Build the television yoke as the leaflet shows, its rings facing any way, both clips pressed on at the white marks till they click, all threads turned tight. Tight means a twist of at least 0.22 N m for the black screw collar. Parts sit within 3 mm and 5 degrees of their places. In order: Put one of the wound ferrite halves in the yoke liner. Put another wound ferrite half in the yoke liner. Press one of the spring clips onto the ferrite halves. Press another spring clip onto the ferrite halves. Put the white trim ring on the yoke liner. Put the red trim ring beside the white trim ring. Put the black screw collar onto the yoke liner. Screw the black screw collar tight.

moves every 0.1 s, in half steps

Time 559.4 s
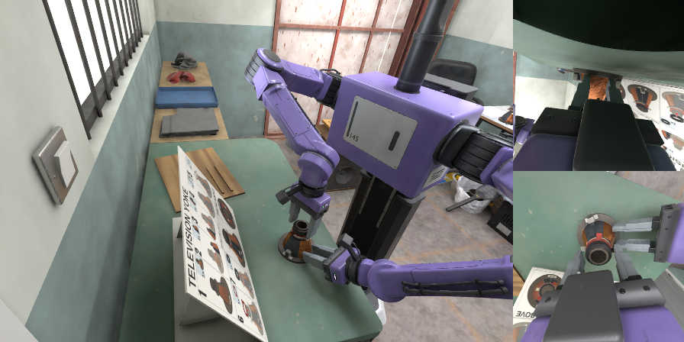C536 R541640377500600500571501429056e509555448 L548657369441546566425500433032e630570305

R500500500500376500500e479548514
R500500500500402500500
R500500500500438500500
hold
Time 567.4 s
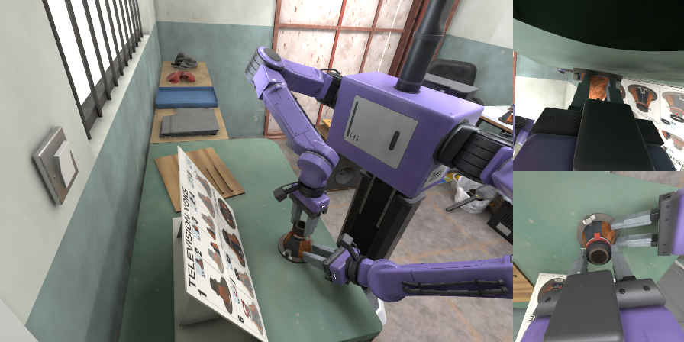C536 R541641377500600500545500410045e510553448 L548657369441546566425500434032e630570305

R500504500500642500500e532450485
R500506500500644500500
R500506500500644500500
R500508500500644500500e542452480
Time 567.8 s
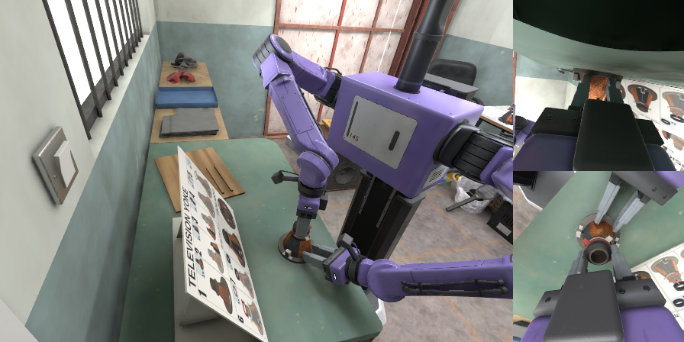C536 R541641377500600500468500405045e516545446 L548657369441546566425500434032e630570305

R500510500500644500500e546454479
R500510500502644500500e549458477
R500512500502644500500e555456475
R500512500502642500500e559458474
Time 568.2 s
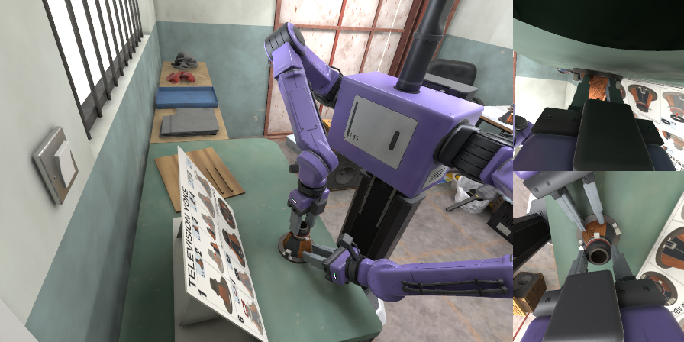C536 R541641377500600500411500455045e523537443 L548657369441546566425500434032e630570305

R500514500500632500500e557464476
R500514500500610500500
R500514500500588500500
R500514500500572500500
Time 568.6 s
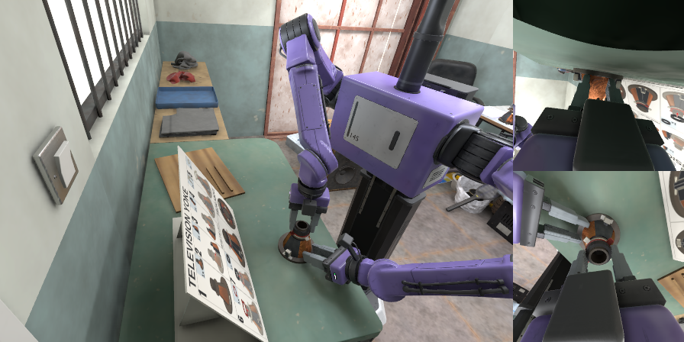C536 R541641377500600499402500518045e531531440 L548657369441546566425500434032e630570305

R500514500502554500500
R500514500502534500500
hold
hold
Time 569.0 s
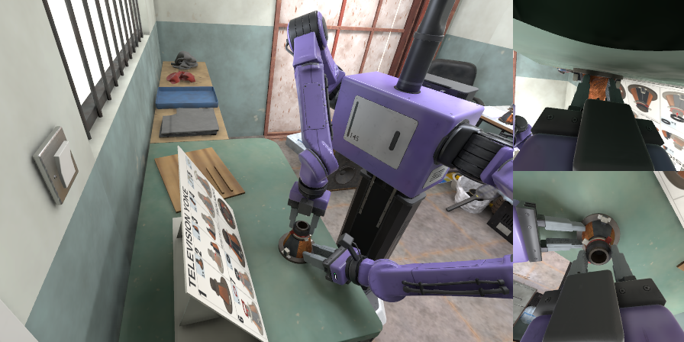C536 R541641377500600500408500540045e535530439 L548657369441546566425500434032e630570305

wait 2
R498510500
R498506500
R498504500
R498502500
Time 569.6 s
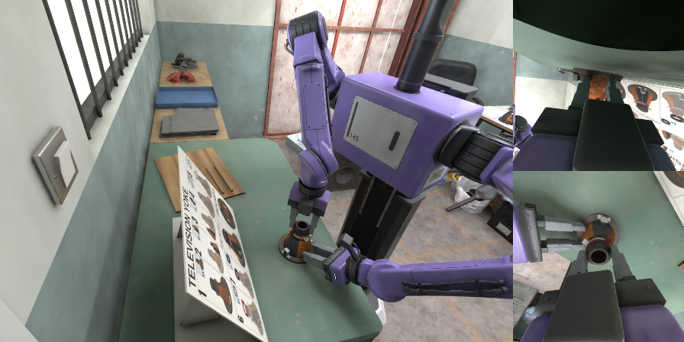C536 R541641377500600500409500541045e535530439 L548657369441546566425500434032e630570305

R498502500500502500500
hold
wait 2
R498502500500500500530
hold
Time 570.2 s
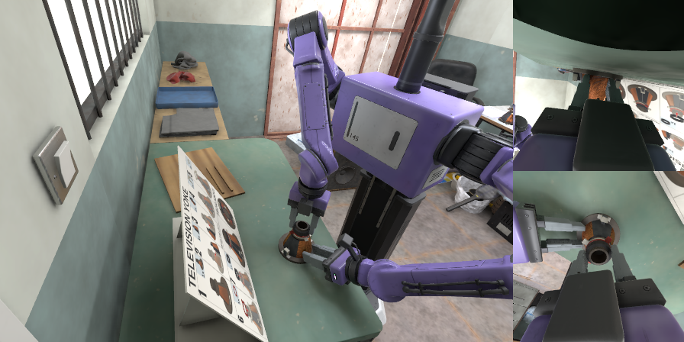C536 R541641377500600500409500541060e535529439 L548657369441546566425500434032e630570305

hold
R500500500
R500494500500496500500
R500484500500488500500
R500466500500472500500
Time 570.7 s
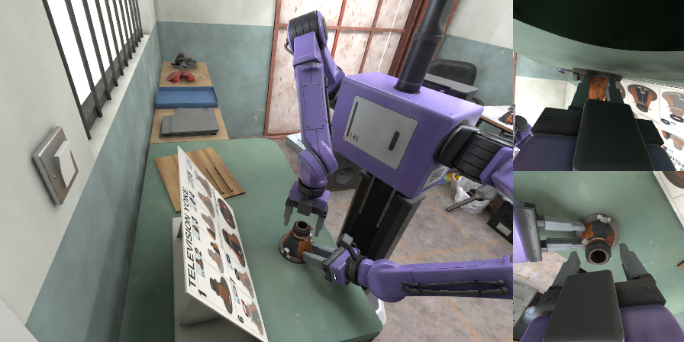C536 R541640377500600500408500540075e535529439 L548657369441546566425500434032e630570305

R500444500500454500500
R502424502500442500500 L500498500
R507410507500440500500e475482554 L502488498
R515404514500450500500 L507476493
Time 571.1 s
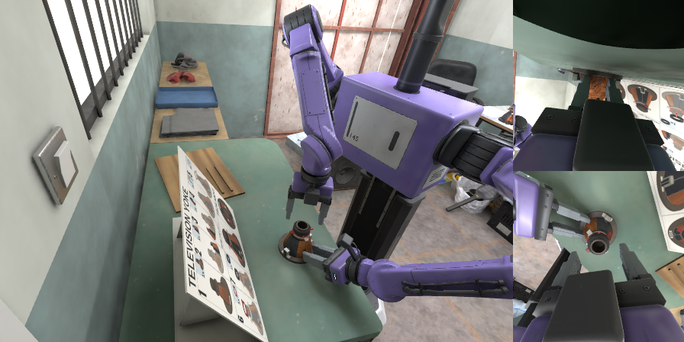C536 R541630377500600500401500514075e532527446 L548657369441547566425500434032e630569305

R522406518502468500500 L514464483
R526418521 L525456472
R524436519502494500500 L536450459
R519460514 L547442448
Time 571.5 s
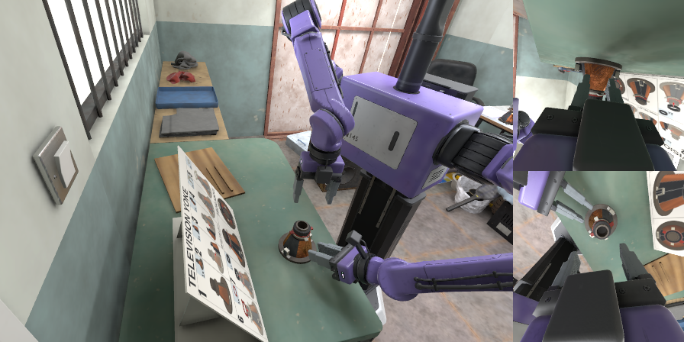C536 R545616380500600500400500499075e532522453 L551650365441547566425499433032e635562306

R509478507 L554434439
L559428434
L561426434
L556434439
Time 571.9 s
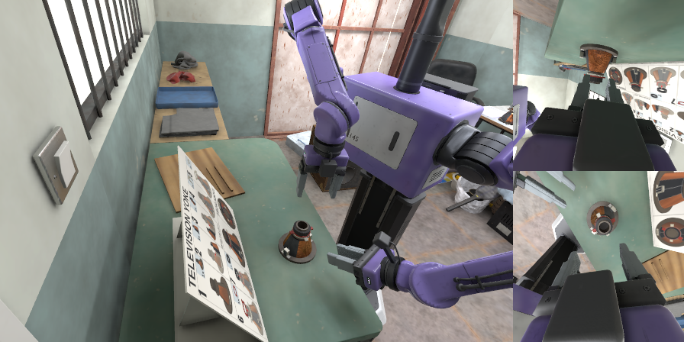C536 R546613381500600500400500499075e533521455 L560639355441547566426499433032e646549310

L545448452
L529466467
L516482481
hold
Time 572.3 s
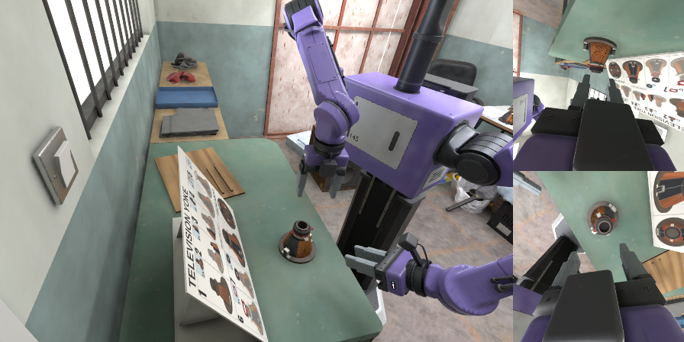C536 R546613381500600500400500499075e533521455 L566632349441547566426499433032e651541315

hold
hold
hold
hold
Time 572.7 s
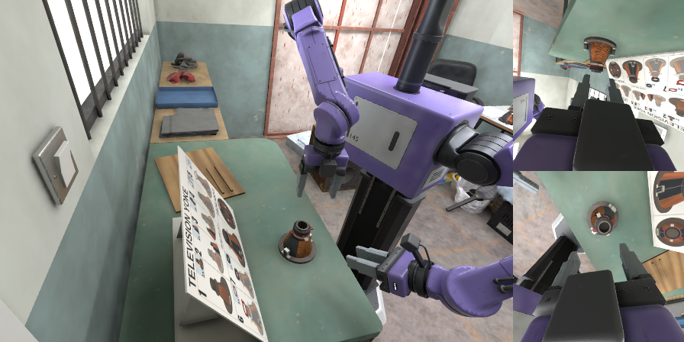C536 R546613381500600500400500499075e533521455 L566632348441547566425500434032e651541315

hold
hold
hold
hold
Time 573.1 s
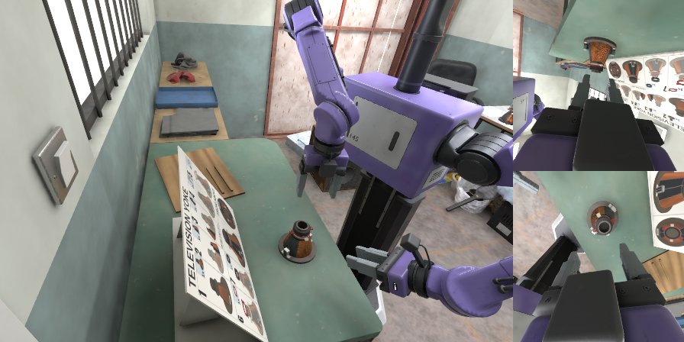C536 R546613381500600500400500499075e533521455 L566632348441547566425500434032e651541315

done
